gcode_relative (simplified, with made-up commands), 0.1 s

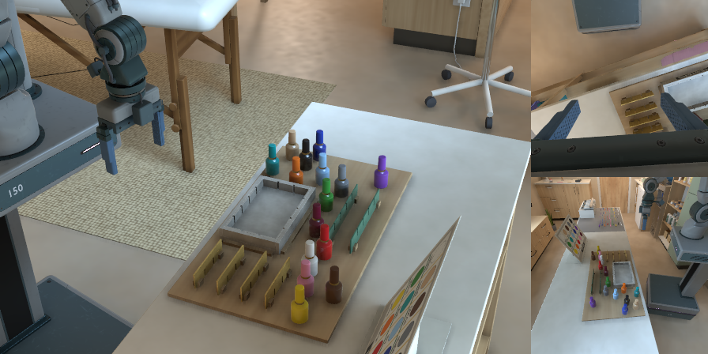R 408 52 274, 0 0 -100, 0 100 0, 110. Base. Camera 1367 -750 1043, -52 64 -56, 79 62 -3

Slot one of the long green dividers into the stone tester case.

M100 (base) 21.4 0.5 3.2
